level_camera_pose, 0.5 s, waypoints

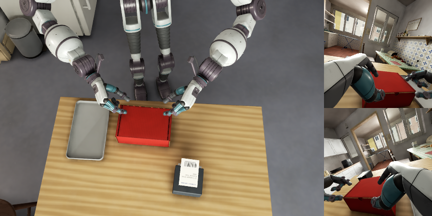R -160 1179 552, 82 52 -22, -12 -22 -97, 30, tips 22 25 153, 22 95 155, 9 54 92. L 28 1164 535, -79 59 -16, 0 25 97, 30, tips 21 -23 153, 22 -92 155, 9 -54 93. Camera 1295, 1 91 41, 100 -1 0
R460795388582552478488478403030t500500500i500500500m500500500 L507791384421559484500525597030t500500500i500500500m500500500

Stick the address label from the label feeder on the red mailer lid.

R458791374580558488492490401005t500513500i502483500m500500499 L525792363431559457487548587013t500488500i501511500
